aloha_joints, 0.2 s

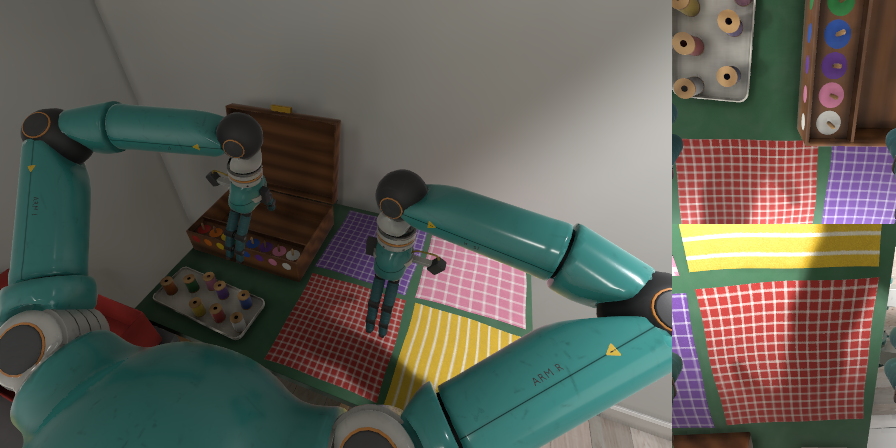R joints 142 86 -83 130 -61 91 79, 377 -194 953, 0 0 -100, -100 8 0, 126, tips 0 -75 146, 12 74 147, -12 74 147. L joints 153 62 -91 112 -63 95 75, 434 108 993, 9 15 -98, 99 -8 8, 126, tips 0 75 145, 12 -74 147, -12 -74 147. Torso joints 333. Base. Camera -5 -226 1479, 70 24 -68, 30 -95 -3
[2.669, 1.074, -1.581, 1.947, -1.100, 1.655, 1.310, 1.00, 0.000, 0.075, 0.145, 0.012, -0.074, 0.147, -0.012, -0.074, 0.147, 2.478, 1.494, -1.450, 2.262, -1.068, 1.592, 1.381, 1.00, 0.000, -0.075, 0.146, 0.012, 0.074, 0.147, -0.012, 0.074, 0.147, 0.333, 0.000, 0.000, 0.000]

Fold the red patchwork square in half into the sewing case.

[2.640, 1.018, -1.556, 1.960, -1.074, 1.581, 1.374, 1.00, 0.000, 0.075, 0.145, 0.012, -0.074, 0.147, -0.012, -0.074, 0.147, 2.478, 1.494, -1.450, 2.262, -1.068, 1.591, 1.380, 1.00, 0.000, -0.075, 0.146, 0.012, 0.074, 0.147, -0.012, 0.074, 0.147, 0.333, 0.000, 0.000, 0.000]
